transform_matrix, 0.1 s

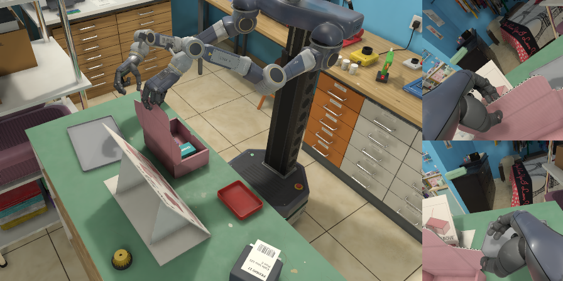R 704 -226 221, 28 74 -61, 94 -35 0, 40, tips 15 19 124, 24 75 125, 6 74 125, -10 40 66, -22 39 60. L 742 -24 278, 21 -3 -98, -97 14 -21, 19, tips 15 -30 124, 23 -64 125, 6 -64 125, -10 -40 66, -22 -39 60. Base. Camera 1345 864 1068, -53 -53 -67, -72 69 3
right matrix: 0.215 0.936 0.278 0.704 0.575 -0.352 0.739 -0.226 0.790 0.001 -0.614 0.221; gripper: 0.040; thumb: 0.015 0.019 0.124; index: 0.024 0.075 0.125; middle: 0.006 0.074 0.125; ring: -0.010 0.040 0.066; little: -0.022 0.039 0.060
left matrix: -0.146 -0.968 0.205 0.742 -0.989 0.143 -0.029 -0.024 -0.001 -0.207 -0.978 0.278; gripper: 0.019; thumb: 0.015 -0.030 0.124; index: 0.023 -0.064 0.125; middle: 0.006 -0.064 0.125; ring: -0.010 -0.040 0.066; little: -0.022 -0.039 0.060
base: 0.000 0.000 0.000

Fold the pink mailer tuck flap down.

right ring: -0.010 0.040 0.065; little: -0.021 0.039 0.059
left matrix: -0.146 -0.968 0.205 0.742 -0.989 0.143 -0.029 -0.025 -0.002 -0.207 -0.978 0.278; gripper: 0.016; thumb: 0.015 -0.033 0.123; index: 0.023 -0.062 0.125; middle: 0.006 -0.062 0.125; ring: -0.010 -0.040 0.065; little: -0.021 -0.039 0.059
